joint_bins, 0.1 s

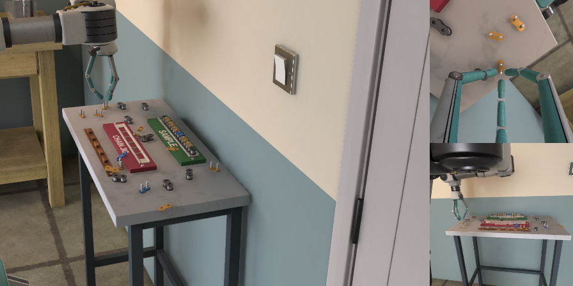R joints 95 9 -96 97 92 -84 -20, 532 117 39, 0 0 -100, -32 95 0, 18, tips 0 -16 199, 13 7 199, -13 7 199. Torso joints 344. Base. Camera 13 -1834 756, 39 83 -40, 91 -41 3

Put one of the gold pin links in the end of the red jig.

127 128 127 128 127 129 128 18 128 127 128 128 128 128 128 128 128 128 128 128 128
